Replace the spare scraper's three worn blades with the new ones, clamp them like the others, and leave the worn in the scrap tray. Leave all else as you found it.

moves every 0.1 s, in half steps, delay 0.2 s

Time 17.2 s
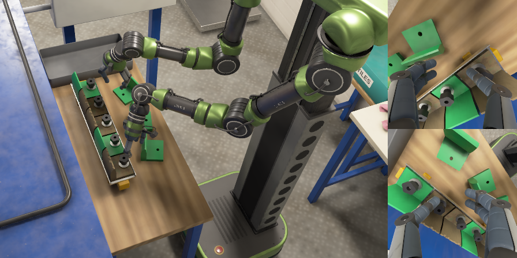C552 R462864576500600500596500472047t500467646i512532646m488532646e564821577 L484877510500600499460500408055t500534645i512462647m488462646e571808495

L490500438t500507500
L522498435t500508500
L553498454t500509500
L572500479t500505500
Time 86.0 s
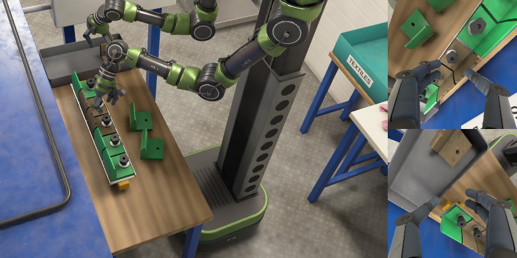C552 R441862625500600499595500470048t500467646i512533647m488532646e544821621 L455859545499600500445499417043t500531645i512470647m488470647e550809533

B500461498
B500470498
B500479499
B500489499
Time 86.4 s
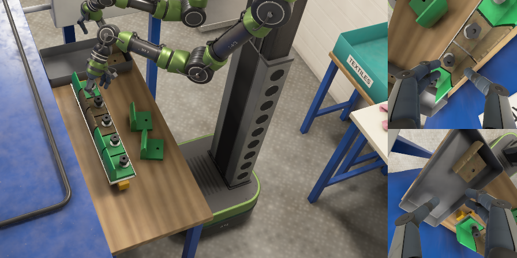C552 R433862643500600499595500470048t500467646i512533647m488532646e536821639 L447859563500600500444499417043t500531645i512470647m488470647e542809551

hold
hold
hold
hold
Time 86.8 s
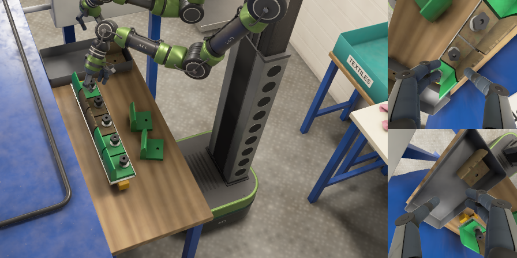C552 R432862647500600500595500469048t500467646i512533647m488532646e534821645 L446859567499600500444499417043t500531645i512470647m488470647e539809557

hold
hold
hold
hold
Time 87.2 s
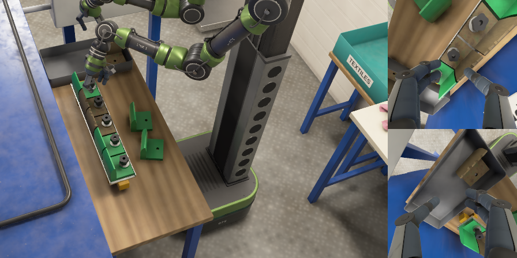C552 R432862646500600500595500469048t500467646i512533647m488532646e534821645 L446859566499600500444500417043t500531645i512470647m488470647e539809557

hold
L503500497
R503498499 L506508496
L508518492
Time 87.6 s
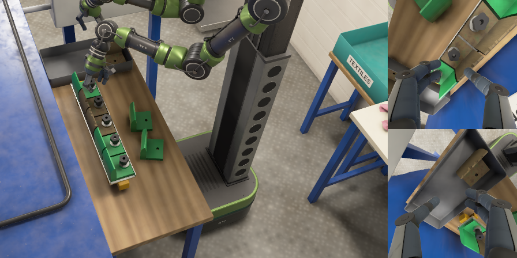C552 R432862647500600500595500469048t500467646i512533647m488532646e534821645 L446859567499600500444500417043t500531645i512470647m488470647e539809557

L511526490
L512526488501500498500
L510518491
hold
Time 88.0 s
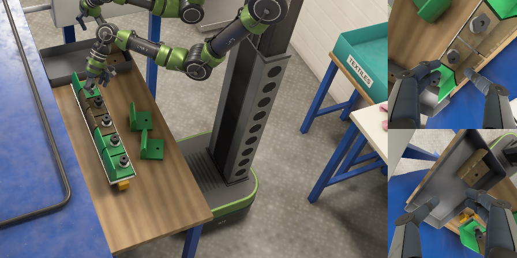C552 R432862647500600500595500469048t500467646i512533647m488532646e533821645 L446862566499600500444500417043t500531645i512470647m488470647e540809557

hold
hold
hold
L501512498
L502528496
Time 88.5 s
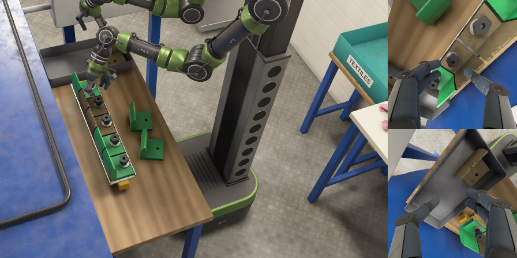C552 R432862647500600500595500469048t500467646i512533647m488532646e533821645 L447864565500600500444500417043t500531645i512470647m488470647e540810556

L502550496
L502562496
L501560498
L503546499
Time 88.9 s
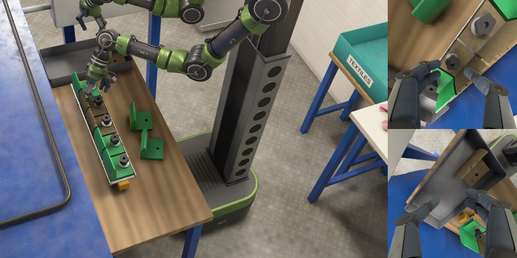C552 R432862647500600500595500469048t500467646i512533647m488532646e533821645 L447869565500600500444500417043t500531645i512470647m488470647e540810556

L503526499
L503512499
hold
Lt500501500
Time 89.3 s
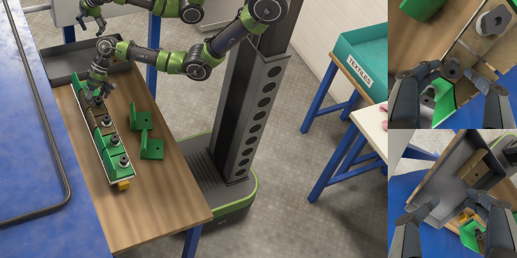C552 R432862647500600500595500469048t500467646i512533647m488532646e533821645 L447877565500600500444500417043t500531645i512470647m488470647e539809556

hold
hold
Lt500496500i500505500m500505500
hold
Lt500496500i500505500m500505500
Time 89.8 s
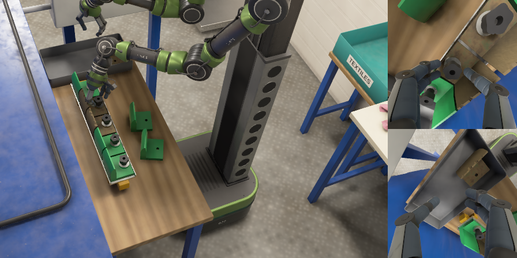C552 R432862647500600500595500469048t500467646i512533647m488532646e533821645 L447877565500600500444500417043t500530645i512471647m488471647e539809556

Lt500496500i500505500m500505500
Lt500496500i500505500m500505500
Lt500496500i500505500m500505500
Lt500500501i500501500m500501500
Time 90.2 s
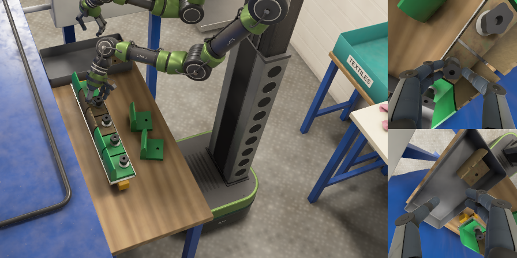C552 R432862647500600500595500469048t500467646i512533647m488532646e533821645 L447877564500600500444500417031t500525645i512477647m488477647e539809556

Lt500491497i500507498m500506498
Lt500482493i500513495m500513495
Lt500475489i500519493m500519493
L503498499499482502500t500477490
L504496502499450502500
L504496502499420502500
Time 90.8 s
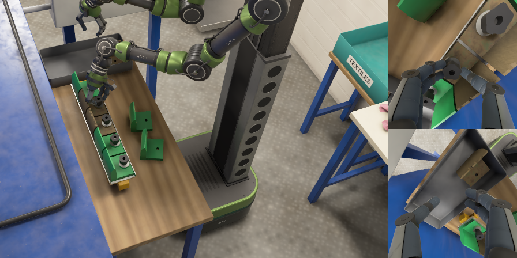C552 R432862647500600500595500469048t500467646i512533647m488532646e533821645 L447877564500600500444500417026t500522644i512480646m488479646e539809556

L502496501500404500500
L502496501500398500500
L502496501500394500500
L503496499498412499500
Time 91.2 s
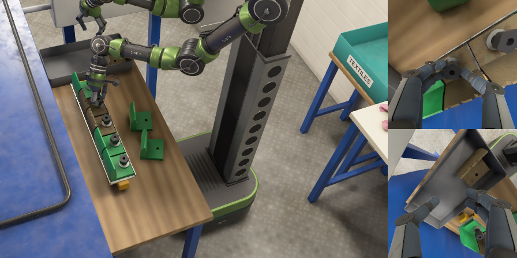C552 R432862647500600500595500469048t500467646i512533647m488532646e534821645 L447877564500600501484500401026t500522644i512480646m488480646e533805558

L503496499498444499500
L503496499498474499500
hold
hold
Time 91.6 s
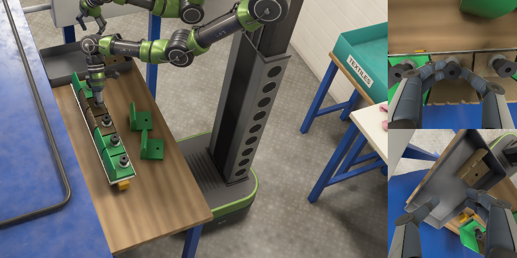C552 R432862647500600500595500469048t500467646i512533647m488532646e534821645 L447877564500600500528500404026t500522644i512480646m488480646e523798560

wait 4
L502496501
hold
hold
Lt500483494i500514496m500514496
L501494503t500494499i500505499m500505499
Lt500501500i500499500m500499500
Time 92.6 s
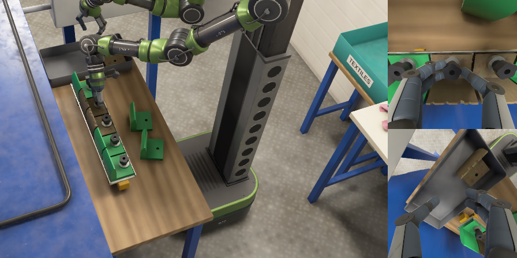C552 R432862647500600500595500469048t500467646i512533647m488532646e534821645 L447877564500600500530500405026t500523644i512480646m488480646e522797560

L501494503500506500500t500502500i500498500m500498500
L501496503500540500500t500502499i500496500m500497500
L504498502500580500500t500502499i500496500m500495500
L504498500500610500500t500511500i500487500m500487500
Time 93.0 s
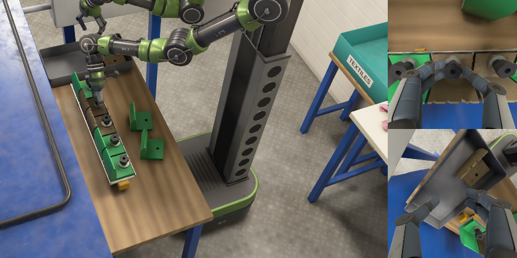C552 R432862647500600500595500469048t500467646i512533647m488532646e534821645 L447877565500600500528500404031t500527645i512478647m488478646e522797560

L506498501500616500500t500515500i500486500m500486500
L509498504499586502500t500511501
L512502512499548502500t500503500
L514504517
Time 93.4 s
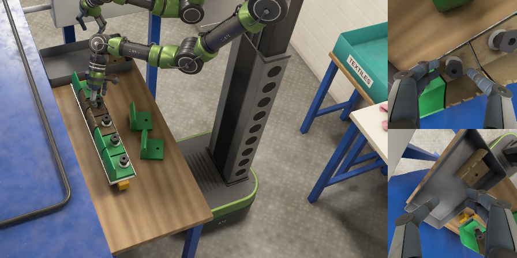C552 R432862647500600500595500469048t500467646i512533647m488532646e534821645 L447877566501600500471501404056t500539645i512466647m488466647e532805559

L518506519
L533504515i500499500
L549500513
L554500526
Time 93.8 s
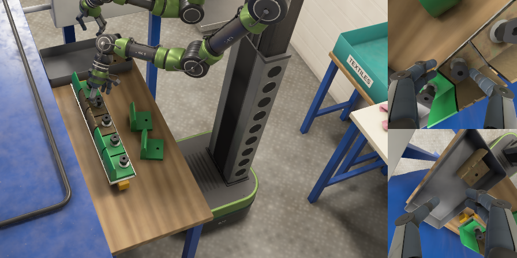C552 R432862647500600500595500469048t500467646i512533647m488532646e533821645 L449877568500600500459500409061t500541645i512463647m488463646e537808558

L546500545t500494500
L518500558t500491500
L486498562t500489500
L455498548t500489500
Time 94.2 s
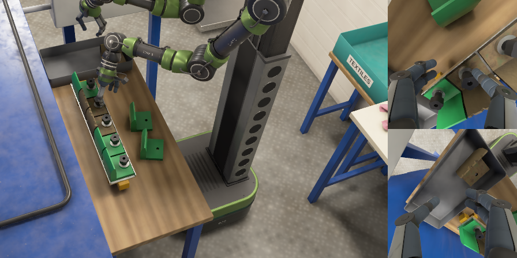C552 R432861646500600500595500469048t500467646i512533647m488532646e534821645 L456878572500600499459499409067t500546645i512462647m488463646e544811558

L433496523t500494500
L438500486t500500501
L457500454t500504501
L490498439t500506501
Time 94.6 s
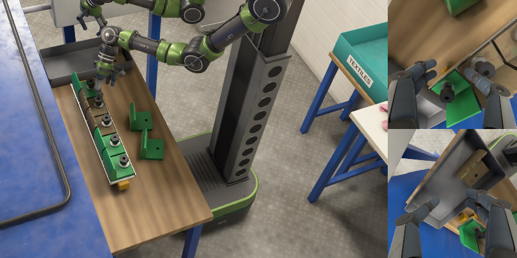C552 R432862647500600499595500469048t500467646i512533647m488532646e533821645 L450877579500600499459499409052t500531645i512462647m488463646e537807563

L522498435t500508501
L552498453t500509501
L574502476t500506500
L570500516
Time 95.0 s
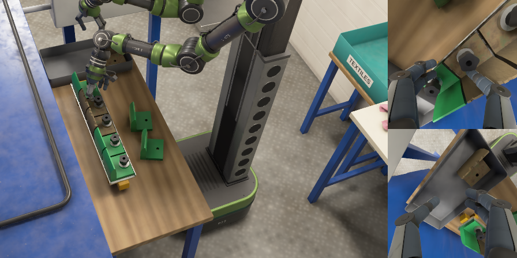C552 R431862647500600500595499469048t500467646i512533647m488532646e534821645 L446877571499600500458500409060t500539646i512462647m488463646e535806561

L548500544
L515498559t500495499
L484498561t500493499
L454496545t500491499
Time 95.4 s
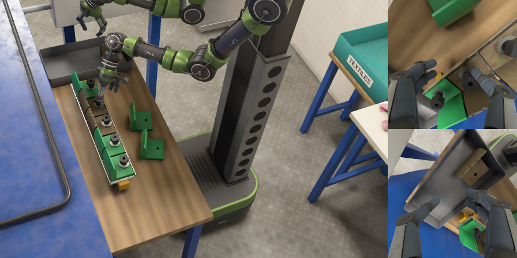C552 R432861646500600500595500469048t500467646i512533647m488532646e534821645 L457877572500600500459500409067t500546646i512462647m488463646e544811558

L430496524t500492500
L434498486
L456500456t500504501
L490500439t500507501
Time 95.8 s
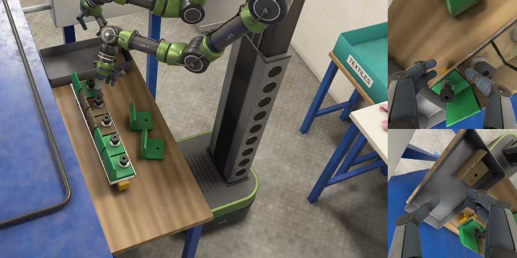C552 R432862647500600500595500469048t500467646i512533647m488532646e533821645 L450877579500600499460499409053t500532644i512462647m488462646e537807563

L522498435t500508501
L552498453t500509501
L574500476t500506500
L568500515
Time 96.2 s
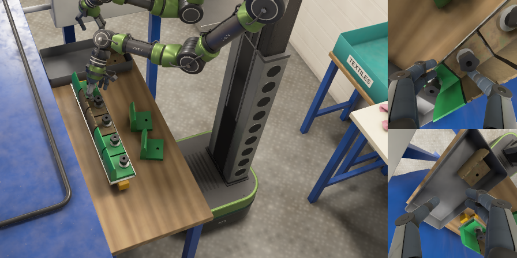C552 R431862647500600500595499469048t500467646i512533647m488532646e533821645 L446877571499600500458500409061t500540646i512462647m488463646e535806561

L548500544t500496500
L515500559t500494500
L484500561t500492500
L454498545t500491500
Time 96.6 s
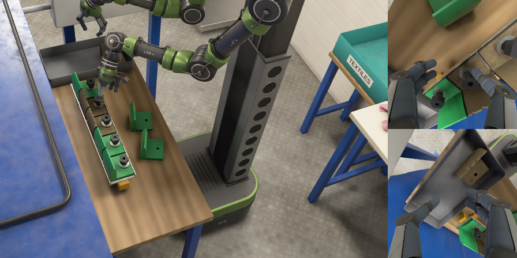C552 R432861646500600500595500469048t500467646i512533647m488532646e534821645 L457877572500600500459500409067t500546646i512462647m488462646e544811558

L430496524t500493500
L434498486
L454500455t500504500
L490500439t500506501
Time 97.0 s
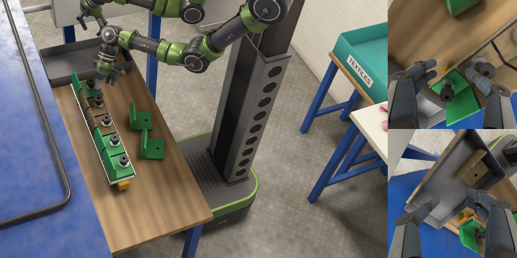C552 R432862647500600500595500469048t500467646i512533647m488532646e533821645 L450877579500600499460499409053t500532645i512462647m488462646e537807563

L521496437t500505501
L552496457t500505500
L566498484
L561498521
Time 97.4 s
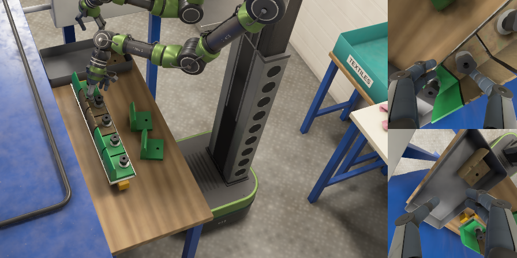C552 R431862646500600500595500469048t500467646i512533647m488532646e533821645 L447877570500600500459500409062t500541646i512462647m488462646e535806560

L541500545t500497500
L511498558t500496500
L484498556t500496500
L453498541t500497500
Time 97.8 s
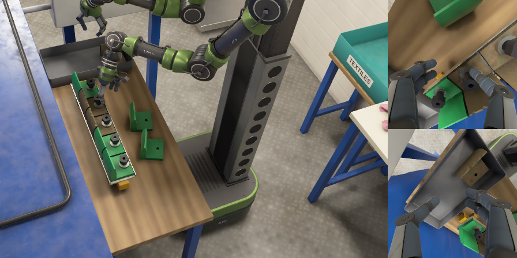C552 R432861647500600500595500469048t500467646i512533647m488532646e534821645 L457877573500600500459500409063t500542645i512462647m488462646e544811558

L441498515
L443498481t500503500
L461500454t500505501
L492498439t500506501
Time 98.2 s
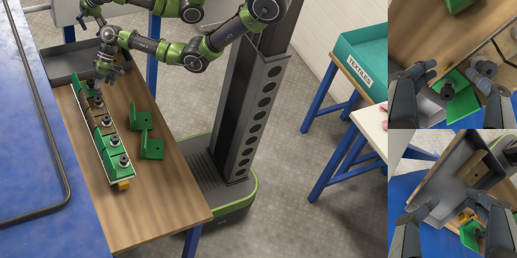C552 R432862647500600499595500469048t500467646i512533647m488532646e533821645 L450876579500600500459499409055t500535645i512462647m488462646e537807563

L515498437
L521496439t500503500
L508494449
L496492465t500498499
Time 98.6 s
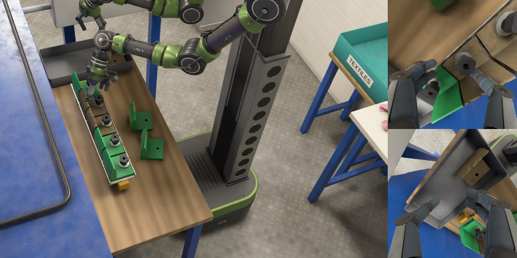C552 R431862646500600500595500469048t500467646i512533647m488532646e534821645 L447877570500600500459500409062t500542646i512462647m488462646e535806560

hold
Lt500498500
hold
L503498497
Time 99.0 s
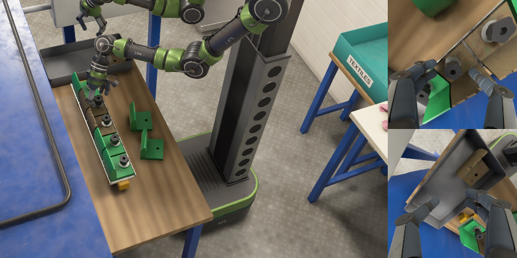C552 R432862647500600500595500469048t500467646i512533647m488532646e534821645 L447876565500600500459500409060t500540645i512462647m488462646e537808557

L505498498
hold
hold
L503500499
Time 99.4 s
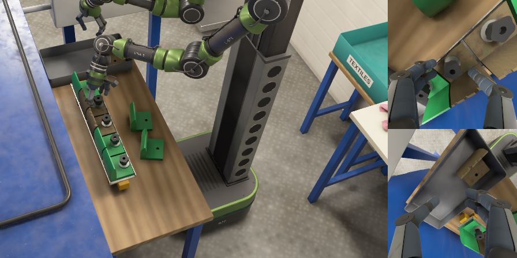C552 R432862647500600500595500469048t500467646i512533647m488532646e534821645 L447876565500600500459500409060t500539646i512462647m488462646e537808557

L503500499
hold
hold
hold
L508500508
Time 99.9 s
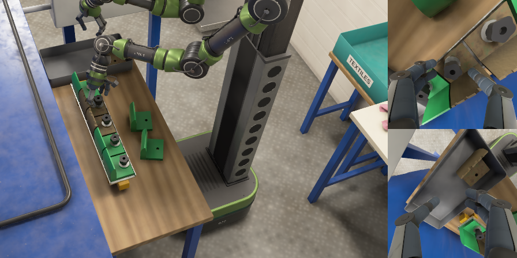C552 R432862647500600500595500469048t500467646i512533647m488532646e533821645 L447876565500600500459500409060t500539646i512462647m488462646e537808557

L511502516
L512504523
L516504523
L533502519
L548500515
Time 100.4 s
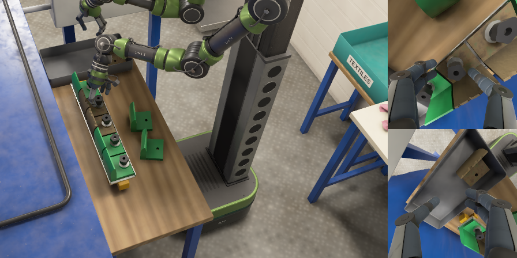C552 R432862647500600500595500469048t500467646i512533647m488532646e533821645 L448876567500600500459500409060t500539646i512462647m488462646e537808558

L554500526
L544500544
L516500557t500494500
L485500559
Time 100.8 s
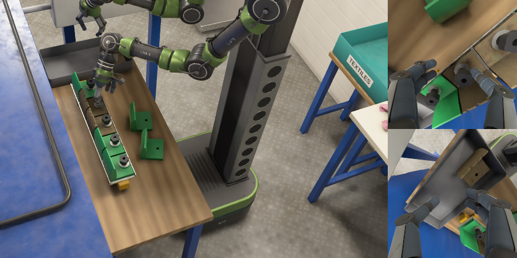C552 R432862646500600500595500469048t500467646i512533647m488532646e533821645 L454877569500600500459499409064t500543646i512462647m488462646e543811558

L455500541t500496499
L441498515t500499500
L445498480t500502500
L461498454t500504500
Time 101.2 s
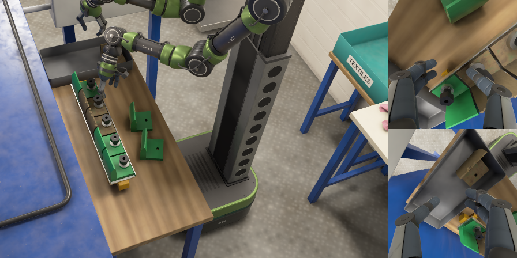C552 R432861647500600500595500469048t500467646i512533647m488532646e533821645 L454877578500600500459499409056t500535645i512462647m488462646e540809562

L492498439t500505500
L518498436
L521498439t500504501
L510496448
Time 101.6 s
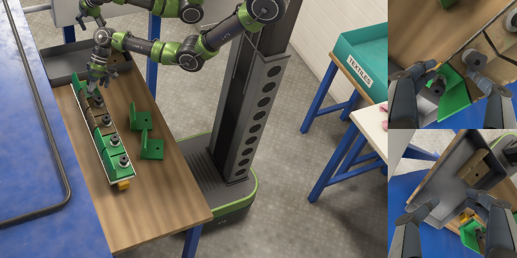C552 R431862647500600500595500469048t500467646i512533647m488532646e533821645 L446876574500600500459500409057t500537645i512462647m488462646e534805562

L498494466t500499500
L495496482t500499500
Lt500499500
Lt500499500
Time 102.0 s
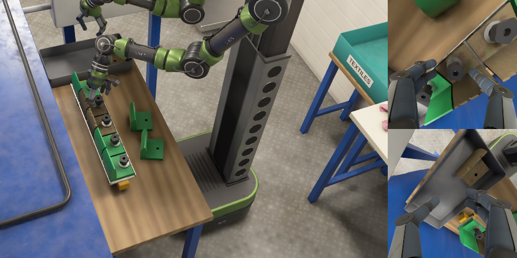C552 R432861646500600500595500469048t500467646i512533647m488532646e534821645 L448876565500600500459500409061t500541646i512462647m488462646e537808557

hold
L503496497
Lt500495500i500505500m500505500
hold
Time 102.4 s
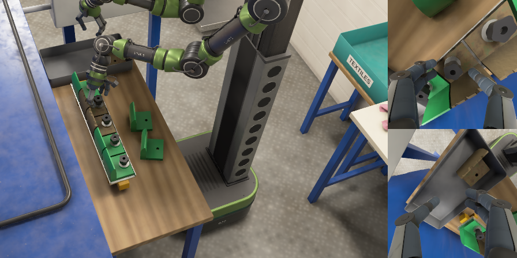C552 R431862647500600500595500469048t500467646i512533647m488532646e533821645 L447876565500600500459500409060t500540646i512462647m488462646e537808557

Lt500495500i500505500m500505500
Lt500495500i500505500m500505500
Lt500495500i500505500m500505500
Lt500495500i500505500m500505500
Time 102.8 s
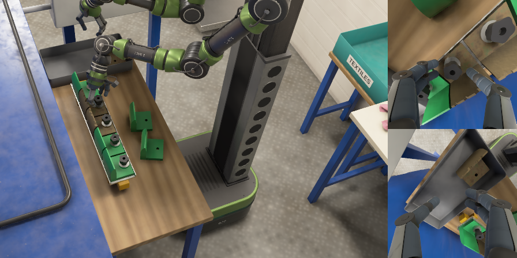C552 R432862647500600500595500469048t500467646i512533647m488532646e533821645 L447876564500600500459500409051t500535646i512466647m488467646e537808557

Lt500495500i500505500m500505500
Lt500495500i500505500m500505500
Lt500495500i500505500m500505500
Lt500495500i500505500m500505500
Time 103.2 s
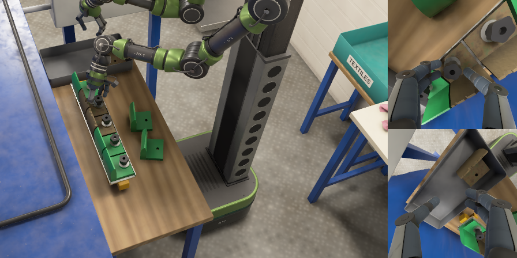C552 R432862647500600500595500469048t500467646i512533647m488532646e533821645 L447876565500600500459500409040t500529646i512472647m488472647e537808557

Lt500495500i500505500m500505500
Lt500499500i500505500m500505500
Li500505500m500499500
Lt500490497i500506498m500506498
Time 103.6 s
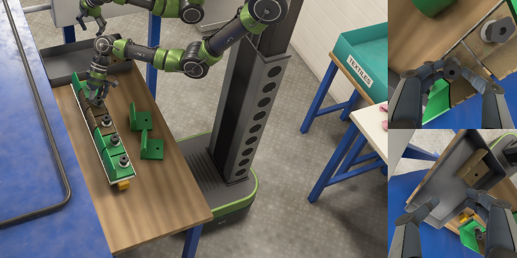C552 R432862647500600500595500469048t500467646i512533647m488532646e533821645 L447876564500600500459500409029t500524646i512478647m488478647e537808557

Lt500480492i500512495m500513495
Lt500479492i500513495m500514495
L503498499500490500500t500483494
L503498499500470500500
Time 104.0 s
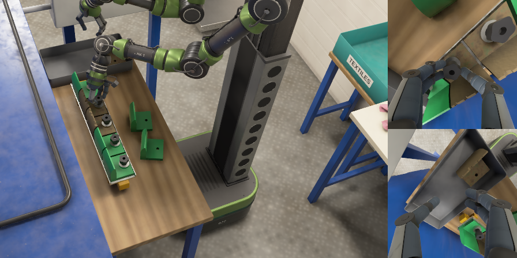C552 R432862647500600500595500469048t500467646i512533647m488532646e533821645 L447876564500600500459500409026t500522645i512480647m488479646e537808557

R505498489 L503490499500464500500
R509498471500502500500 L503476499500472500500
R513498442500504500500 L503460499
R520496410500506500500 L505450498
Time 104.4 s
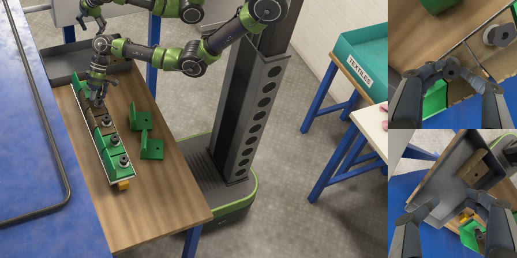C552 R432862646500600500595500469048t500467646i512533647m488532646e534821645 L447876564500600500470500405025t500522645i512479646m488479646e535806558

R524496388500508500500 L517448481500500500500
R528496374500512500500 L537454455500502500500
R527496370500514500500 L559464428500504500500
R528498368500514500500 L573474410500506500500t500483494i500514495m500515495
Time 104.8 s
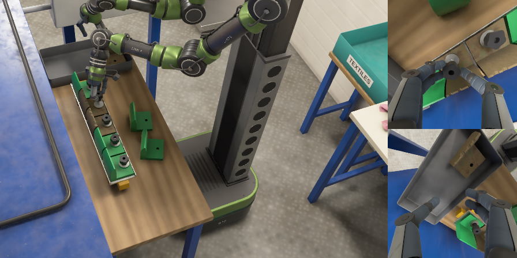C552 R434861634500600500594500467048t500467646i512533647m488532646e534821644 L447869564500600500476500403025t500522645i512479646m488479646e535807558

R528498368498514499500 L582480401500508500500t500481492i500516494m500517494
R527500370498516499500 L585484398500510500500t500478491i500518493m500518493
R527500370498516499500 L586488396500510500500t500477491i500519493m500519493
R526502369498516499500 L586492396498510499500t500478491
